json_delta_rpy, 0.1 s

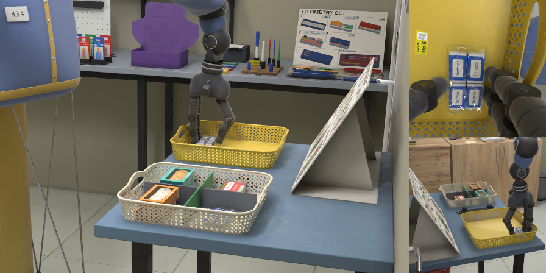R 603 231 33, -10 -5 -99, -90 -43 12, 43, tips 0 -48 177, 15 18 190, -15 18 190. Base. Camera 1756 -1226 532, -60 76 -26, 78 62 2

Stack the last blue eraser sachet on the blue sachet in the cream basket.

{"arm": {"grip": 0.25}}
